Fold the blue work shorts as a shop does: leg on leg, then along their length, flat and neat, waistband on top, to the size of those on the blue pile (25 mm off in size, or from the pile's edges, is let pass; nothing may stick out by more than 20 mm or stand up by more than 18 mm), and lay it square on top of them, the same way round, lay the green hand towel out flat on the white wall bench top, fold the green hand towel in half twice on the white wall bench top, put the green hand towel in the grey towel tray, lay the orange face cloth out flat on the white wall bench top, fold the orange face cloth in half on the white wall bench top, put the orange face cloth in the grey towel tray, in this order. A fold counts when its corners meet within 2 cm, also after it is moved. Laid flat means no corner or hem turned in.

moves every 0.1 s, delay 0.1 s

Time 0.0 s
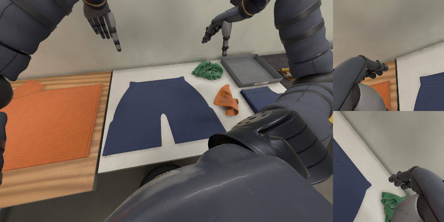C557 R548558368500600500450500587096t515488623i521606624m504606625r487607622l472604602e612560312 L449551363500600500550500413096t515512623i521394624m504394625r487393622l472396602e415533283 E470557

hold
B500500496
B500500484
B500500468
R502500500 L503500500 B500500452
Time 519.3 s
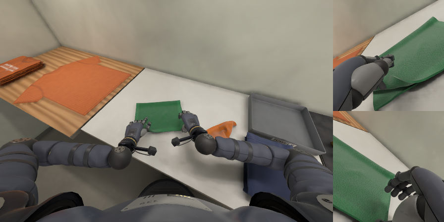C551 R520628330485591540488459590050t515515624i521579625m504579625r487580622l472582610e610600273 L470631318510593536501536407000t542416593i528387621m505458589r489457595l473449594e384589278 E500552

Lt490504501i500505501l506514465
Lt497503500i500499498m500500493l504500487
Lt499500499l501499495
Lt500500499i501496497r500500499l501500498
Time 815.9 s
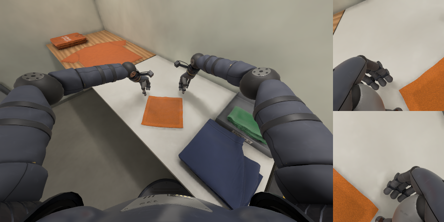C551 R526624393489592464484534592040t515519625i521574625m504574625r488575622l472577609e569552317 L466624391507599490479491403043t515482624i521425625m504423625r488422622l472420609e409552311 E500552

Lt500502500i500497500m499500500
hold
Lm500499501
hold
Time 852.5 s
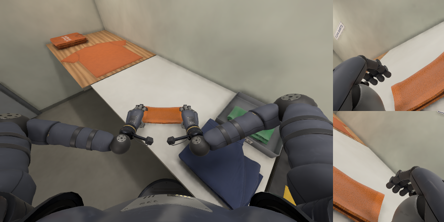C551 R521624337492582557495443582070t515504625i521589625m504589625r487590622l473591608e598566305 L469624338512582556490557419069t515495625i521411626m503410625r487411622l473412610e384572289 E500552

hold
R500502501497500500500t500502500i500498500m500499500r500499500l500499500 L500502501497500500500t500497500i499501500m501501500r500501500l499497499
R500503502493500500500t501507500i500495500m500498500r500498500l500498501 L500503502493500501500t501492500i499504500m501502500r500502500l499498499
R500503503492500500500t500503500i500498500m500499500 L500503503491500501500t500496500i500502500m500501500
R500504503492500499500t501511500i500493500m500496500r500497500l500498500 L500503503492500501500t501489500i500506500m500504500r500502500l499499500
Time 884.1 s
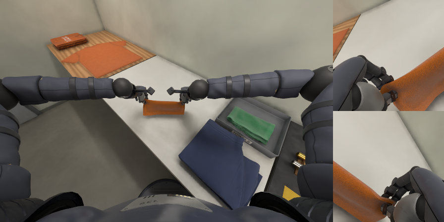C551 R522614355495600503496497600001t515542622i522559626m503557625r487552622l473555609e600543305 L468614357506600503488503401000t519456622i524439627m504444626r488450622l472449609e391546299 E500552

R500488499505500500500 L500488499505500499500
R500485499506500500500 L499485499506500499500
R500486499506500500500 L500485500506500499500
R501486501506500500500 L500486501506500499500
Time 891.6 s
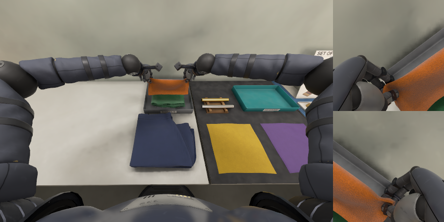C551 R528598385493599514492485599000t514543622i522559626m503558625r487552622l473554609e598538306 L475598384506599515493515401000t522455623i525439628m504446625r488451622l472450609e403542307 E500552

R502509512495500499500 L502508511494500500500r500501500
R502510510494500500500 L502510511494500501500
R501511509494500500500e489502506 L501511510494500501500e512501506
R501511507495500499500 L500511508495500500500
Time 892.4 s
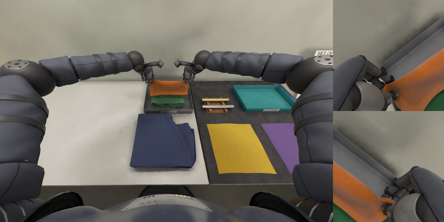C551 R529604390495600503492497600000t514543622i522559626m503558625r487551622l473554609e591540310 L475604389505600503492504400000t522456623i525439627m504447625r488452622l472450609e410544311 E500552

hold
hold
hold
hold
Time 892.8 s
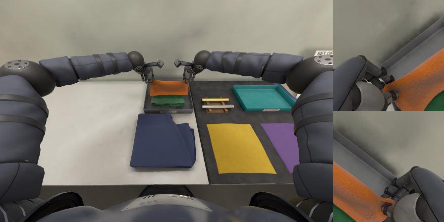C551 R529604390495600503492497600000t514543622i522559626m503558625r487551622l473554609e591540310 L475605389505600503492504400000t522456623i525439627m504447625r488452622l472450609e410544311 E500552

hold
hold
hold
hold
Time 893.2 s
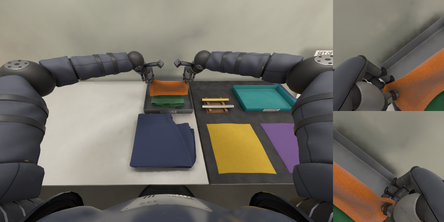C551 R529604390495600503492497600000t514543622i522559626m503558625r487551622l473554609e591540310 L475605389505600503492504400000t522456623i525439627m504447625r488452622l472450609e410544311 E500552

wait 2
R499503500499500500500 L499502501499500500500
R498505501 L498505501
R498506502498500500500 L498506501498500500500
R498506502 L498506502
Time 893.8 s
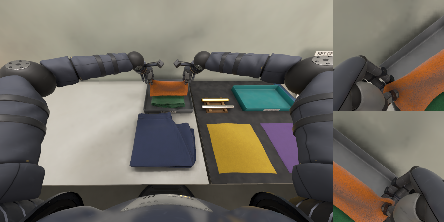C551 R529606390495600502492498600000t514543622i522559626m503558625r487551622l473554609e590541310 L475606389505600502493503400000t522456623i525439627m504447625r488452622l472450609e410545311 E500552

R499506502499500500500 L499506502499500500500
R499506502499500500500 L499506502499500500500
R499505503 L499505503
R499505503499500500500 L499505504499500500500
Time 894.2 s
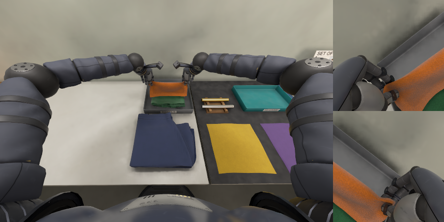C551 R528609391495600500492500600000t514543622i522559626m503558625r487551622l473554609e589543311 L474609390505600500493501400000t522456623i525439627m504447625r488452622l472450609e411546312 E500552

R500505504 L499505504
R500505504499500500500 L500505504499500500500
R500505504 L501505504
R500505504 L501504504
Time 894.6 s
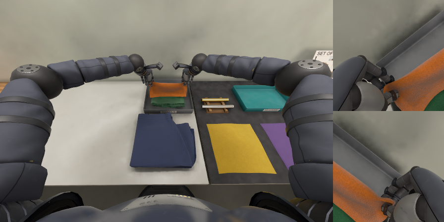C551 R528611393495600499492501600000t514543622i522559626m503558625r487551622l473554609e587544312 L474611392505600499493499400000t522456623i525439627m504447625r488452622l472450609e413548312 E500552

R501505505 L500504505
R500504505499500500500 L500504505499500500500
R500504505 L500505504
R500504505 L500505505
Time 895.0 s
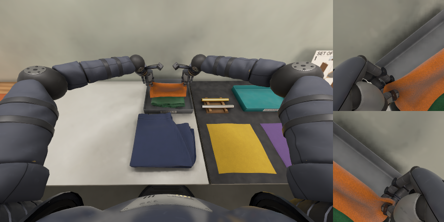C551 R528613395495600498492502600000t514543622i522559626m503558625r487551622l473554609e585546313 L474613394505600498493498400000t522456623i525439627m504447625r488452622l472450609e415549313 E500552

R500504504 L500504505
R500505504 L500504505
R500505505499500499500 L500504504499500500500
R500504505 L500504505
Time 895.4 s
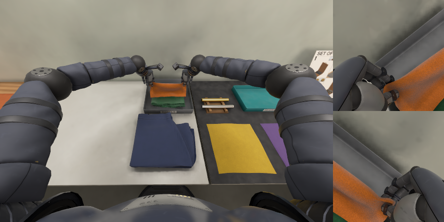C551 R528615397495600497492502600000t514543622i522559626m503558625r487551622l473554609e583548314 L474615396505600498493498400000t522456623i525439627m504447625r488452622l472450609e417551314 E500552

R500504505 L500504505
R500504505 L500505504
R500504505 L500504505
R500504504499500500500 L499503505
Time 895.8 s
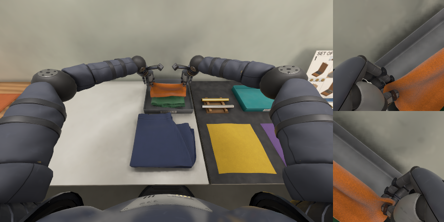C551 R528617399495600497492503600000t514543622i522559626m503558625r487551622l473554609e581550315 L474617398505600497493497400000t522456623i525439627m504447625r488452622l472450609e419553315 E500552

L499502503499500500500
R500500501
hold
hold
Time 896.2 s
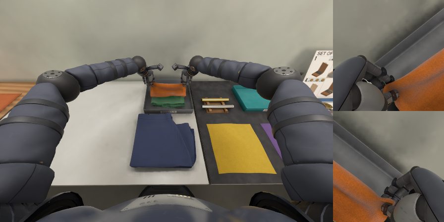C551 R528618400495600496492504600000t514543622i522559626m503558625r487551622l473554609e580550315 L474618400505600496493496400000t522456623i525439627m504447625r488452622l472450609e420553315 E500552

hold
L500500500
R500501501 L500501501
R500502502 L500502502
R500504503 L500504503
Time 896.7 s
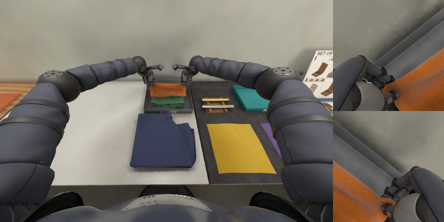C551 R528618401495600496492504600000t514543622i522559626m503558625r487551622l473554609e579551315 L474618400505600496493496400000t522456623i525439627m504447625r488452622l472450609e421554315 E500552

R500504504 L500504503
R500504504499500500500 L500504504499500500500
R500504503 L500504504
R500505503 L500504503
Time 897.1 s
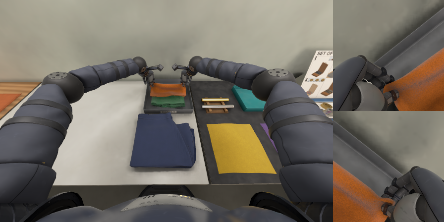C551 R528620402495600495492505600000t514543622i522559626m503558625r487551622l473554609e577553316 L474620402505600495493495400000t522456623i525439627m504447625r488452622l472450609e423555316 E500552

R500504503 L500504503
R500504503499500500500 L500504503499500500500
R500505503 L500505503
R500505503 L500505503
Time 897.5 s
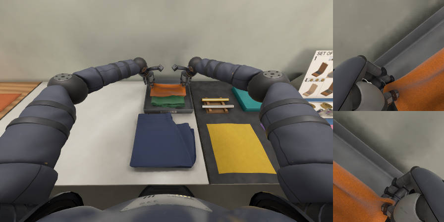C551 R528622404495600494492506600000t514543622i522559626m503558625r487551622l473554609e575554316 L474622403505600494493495400000t522456623i525439627m504447625r488452622l472450609e425557316 E500552

R500504503499500500500 L500505503
R500504502 L500504503499500501500
R500505502 L500504502
R501504502 L500504501499500500500
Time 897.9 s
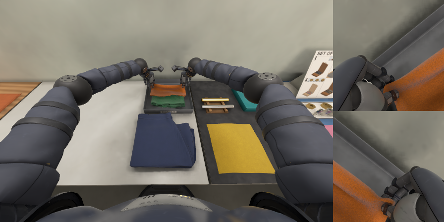C551 R528624405495600493492506599000t514543622i522559626m503558625r487551622l473554609e573556317 L474624404504600493493494400000t522456623i525439627m504447625r488452622l472450609e428558316 E500552

R500502500499500500500
hold
R500500500
hold
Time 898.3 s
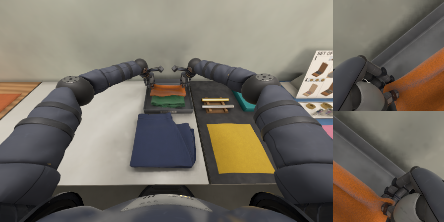C551 R528625405495600492492507599000t514543622i522559626m503558625r487551622l473554609e572557317 L474625404505600493493493401000t522456623i525439627m504447625r488452622l472450609e428559316 E500552

hold
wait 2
R500499501501500500500 L500499502501500500500
R500499503502500500500e499497500 L500499503502500500500e501498501
R500500504502500500500e499497500 L500500504502500500500e502497499
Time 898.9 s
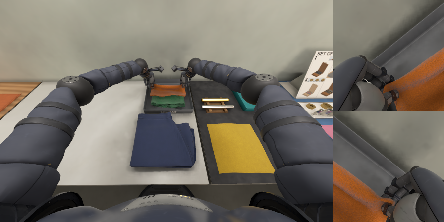C551 R528625406495600493492506600000t514543622i522559626m503558625r487551622l473554609e572556317 L474625405505600494493494400000t522456623i525439627m504447625r488452622l472450609e428558316 E500552

R500500504502500500500 L500500504502501500500
R500500503503500500500 L500500504503501500500
R500500503503500500500 L500501503503500500500
R500500504503500500500 L499500503502500499500
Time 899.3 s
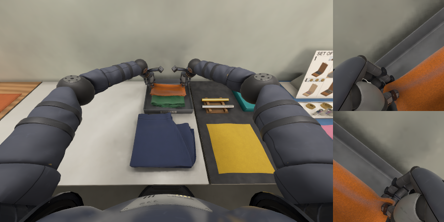C551 R528625407495600497492502600000t514543622i522559626m503558625r487551622l473554609e572556317 L474625407505600498492498400000t522456623i525439627m504447625r488452622l472450609e429558316 E500552

R500500504502500500500 L499500503502500499500
R500500503502500500500 L499500504503500500500
R500500503503500500500 L500500504503500500500
R501500504503500500500 L501500503503500500500
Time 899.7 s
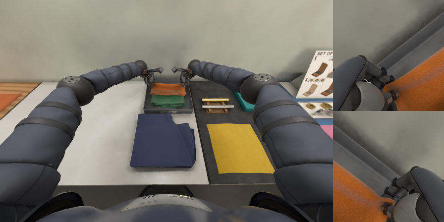C551 R528625409495600501492499600000t514543622i522559626m503558625r487551622l473554609e572557317 L474625409505600501492502400000t522456623i525439627m504447625r488452622l472450609e429559316 E500552

R501500504503500501500 L500500503503500500500
R500500504503500501500 L500501503503500500500
R500501503503500500500 L499501504503500499500
L500500502
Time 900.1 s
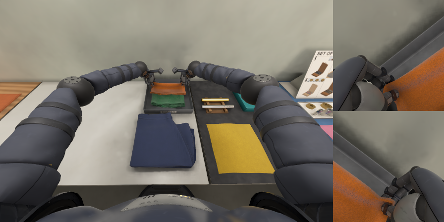C551 R528625411494600505492494600000t514543622i522559626m503558625r487551622l473554609e572558317 L474625410506600506492506401000t522456623i525439628m504447625r488452622l472450609e428560316 E500552

hold
R500499500
hold
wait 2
R500500501t505527487i498480492m501490496r500501500 L500500501t498473486i494525490m501508496r500499500l500499500
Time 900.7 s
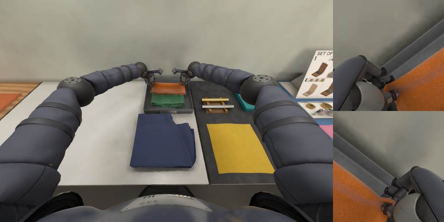C551 R528625411494600506492493599000t514543622i522559626m503558625r487551622l473554609e572558317 L474625411506600507492507401000t522456623i525439628m504447625r488452622l472450609e428560316 E500552

R500499502t503513495i499489496m501495498r500505500l499504500 L500499503t496486494i495516494m501503498r500495500l500495500
R500499503501500500500t502496501i500499499m501502499r500508500l499508500 L500499503501500500500t494505500i497504497m500494499r500490500l499490500
R500499503502500500500t501491502i500501500m501502500r500508500l500505500 L500500503502500500500t493509502i497503498m500496500r500490500l500493500
R500500503502500500500t501485501i499505499m501507499r500509500l500509500 L500500502502500500500t493517501i497498497m500489500r500487500l500489500
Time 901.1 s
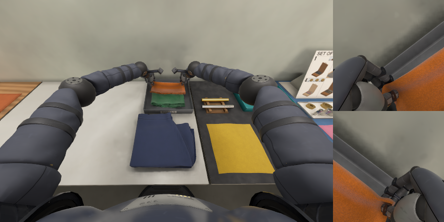C551 R528625413494600508492492599006t515539623i521560626m504560625r487558622l472560609e571558317 L474625412506599508492508401004t519460623i523438627m504442625r488444622l472442609e429560316 E500552

R500500503502500500500t501488501i499503499m500504500r500504500l500505500 L500499503502500500500t494512501i497501498m501494500r500495500l501494500
R500499503503500501500t500488500i500507499m500507500r500508500l500508500 L500499503503500500500t496516500i497493498m501487500r500491500l500492500
R500499502503500501500t500496500i500504500m500503500r500504500 L501499503503500500500t500505500i498495499m501492500r500496500l500495500
R500499502502500500500t500495500i500506500m500506500r500508500l500508500 L501499502502500500500t501505500i498490499m500488500r500492500l500491500
